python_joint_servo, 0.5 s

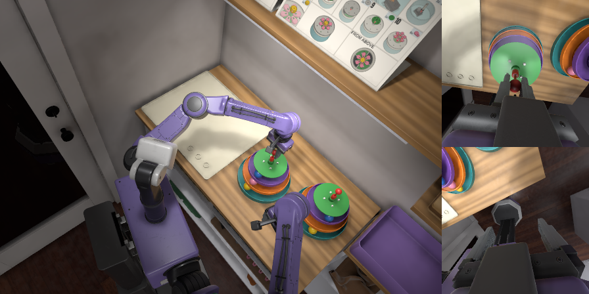R joints 152 52 68 109 2 -133 104, 371 -207 366, 0 0 -100, 0 -100 0, 94. L joints 121 18 66 66 -23 -110 93, 587 106 241, 0 0 -100, 26 -97 0, 24. Torso joints 741. Base. Camera 5 -383 1367, 29 45 -84, 90 -43 8
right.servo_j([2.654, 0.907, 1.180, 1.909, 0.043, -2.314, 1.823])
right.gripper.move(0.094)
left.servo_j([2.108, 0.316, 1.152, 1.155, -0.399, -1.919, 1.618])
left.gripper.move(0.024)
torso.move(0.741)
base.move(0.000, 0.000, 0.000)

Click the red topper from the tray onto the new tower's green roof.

right.servo_j([2.648, 0.900, 1.180, 1.897, 0.041, -2.315, 1.818])
left.servo_j([2.067, 0.328, 1.167, 1.171, -0.449, -1.890, 1.614])
left.gripper.move(0.001)
torso.move(0.740)
